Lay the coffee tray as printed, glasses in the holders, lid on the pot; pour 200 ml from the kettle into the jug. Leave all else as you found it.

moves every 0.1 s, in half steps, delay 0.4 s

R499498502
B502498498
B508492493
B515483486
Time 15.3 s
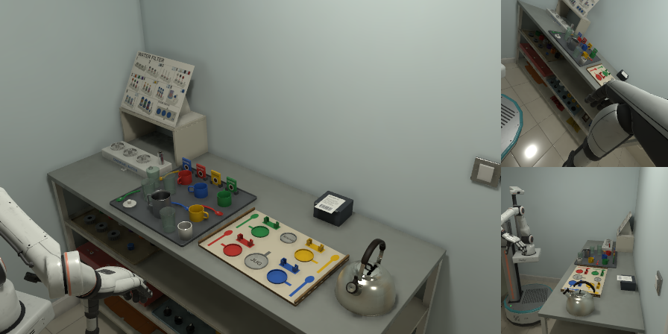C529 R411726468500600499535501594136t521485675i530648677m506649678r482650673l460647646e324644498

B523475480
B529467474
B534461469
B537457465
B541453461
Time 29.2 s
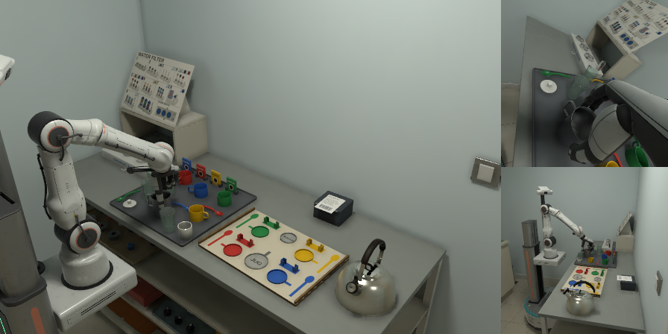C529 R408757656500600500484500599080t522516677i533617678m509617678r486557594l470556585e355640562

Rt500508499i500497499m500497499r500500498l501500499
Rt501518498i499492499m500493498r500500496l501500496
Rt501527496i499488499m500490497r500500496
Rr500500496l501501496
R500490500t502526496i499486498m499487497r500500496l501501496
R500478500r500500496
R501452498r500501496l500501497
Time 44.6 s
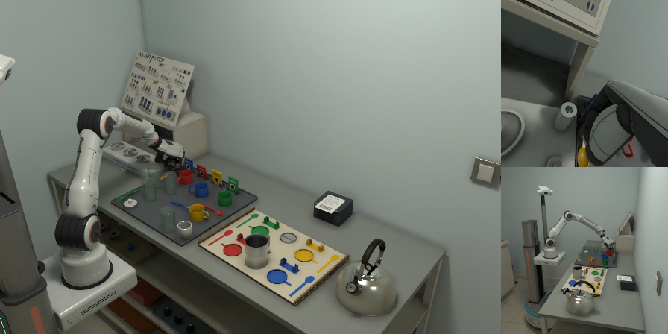C529 R405769739491599515587500550000t530563614i525567676m509562605r486557594l468555585e368659618

hold
R502498496
hold
hold
R503498504
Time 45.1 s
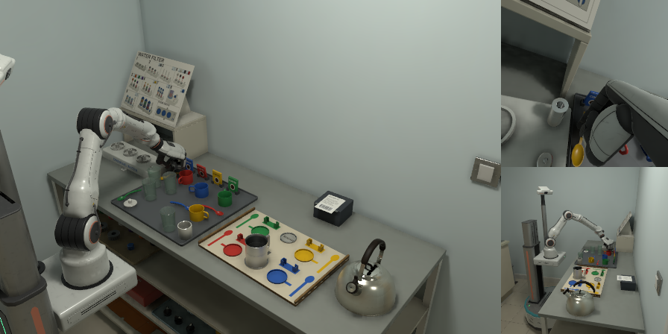C529 R407769737491599515587500550000t530562614i525565676m509562605r486557594l468555585e368658616

R504498509
R507502513
R511506510
R515504501
R517500493
R516498486
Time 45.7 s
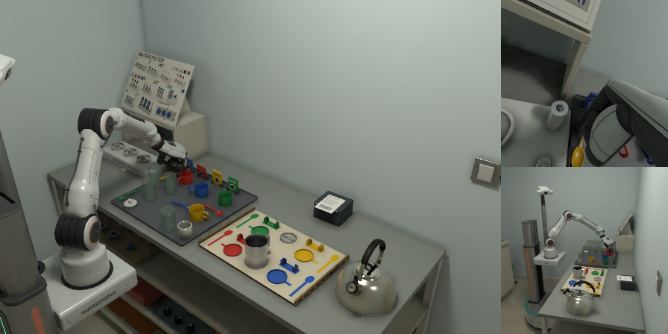C529 R408770739491599515587500550000t530562614i525565676m509562605r486557594l468555585e369659618

R514498482
R513498480
R513498480
R510498480
R508492484
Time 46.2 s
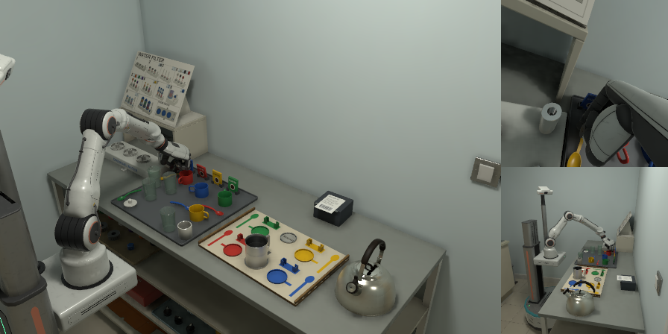C529 R412771737491599515587500550000t530562614i525565676m509562605r486557594l468555585e370659618

R503476490
R498454499
R495432502
R497418501
R499414497
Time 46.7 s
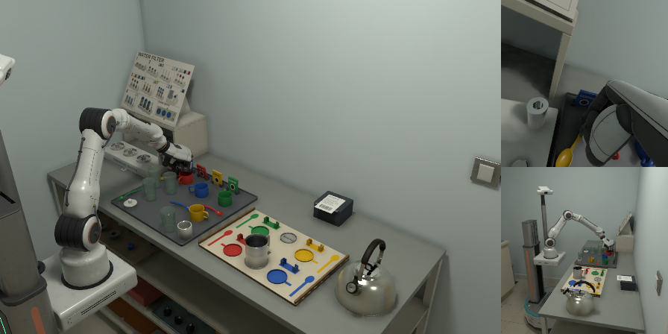C529 R414768734491598515587500550000t530562614i525565676m509562605r486557594l468555585e371657615

R501416498
R499436497
R499458497
R501480498
hold
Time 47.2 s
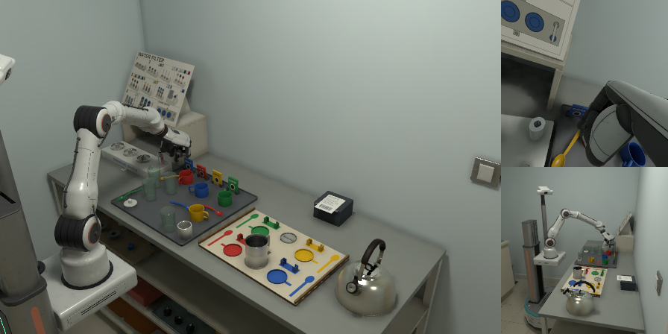C529 R414748734492598515587500550000t530562614i525565676m509562605r486557594l468555585e369653608

hold
hold
hold
hold
hold
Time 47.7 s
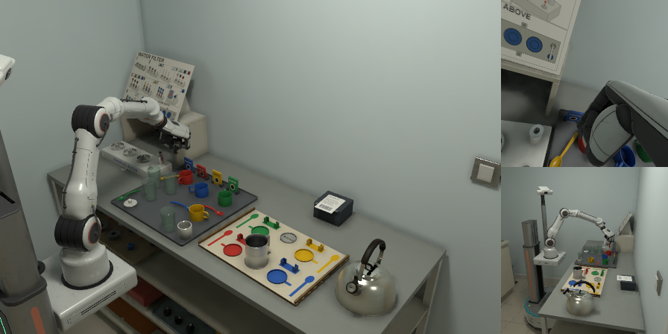C529 R414743734491599515587500550000t530562614i525565676m509562605r486557594l468555585e369652607

R498498495
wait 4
Rt500501510i498515504m499500505
Rt498491539i497540507m498502528
Rt494459560i503559506m498531559l501500500
Rt492426548i506563500m498577563
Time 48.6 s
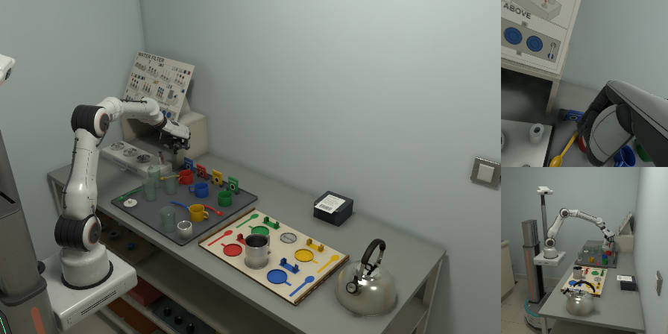C529 R414743734491599515587500550000t530562614i525565676m509562605r486557594l468555585e368652607

Rt494434521i506542496m501573539l501501500
Rt498465500i507526494m502548510
Rt500488497m502522500
Rl501500500
Rt500497499
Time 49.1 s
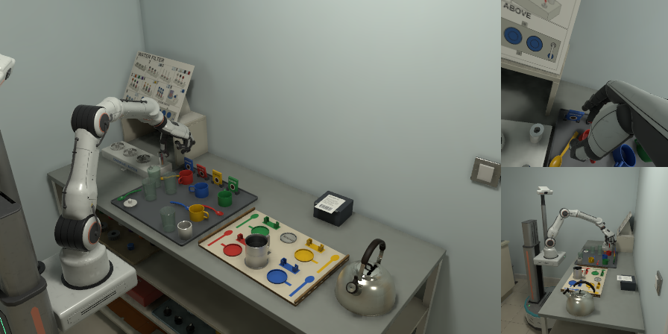C529 R414743734491599515587500550114t522496678i529635681m507627678r486557594l469555585e368652607

hold
Rt500503501i500501500m500497500
R499496497500498500500t500508502i500495500m500492500
R499496497500494500500t500513502i500491500m500488500
R502498496500490500500t500513501i501491499m500488500
